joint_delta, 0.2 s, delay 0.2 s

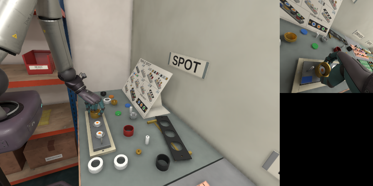R joints -32 35 13 133 89 -43 -22, 364 153 60, 0 0 -100, 87 -49 0, 44, tips 13 17 124, 24 76 126, 5 75 125, -10 43 56, -22 41 51. Torso joints 702. Base. Camera 320 -479 472, 40 81 -43, 91 -40 7

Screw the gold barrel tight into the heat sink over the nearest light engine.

R499502501496506498500511t500494500i500507500m500507500r500500501l500500500 B500500500
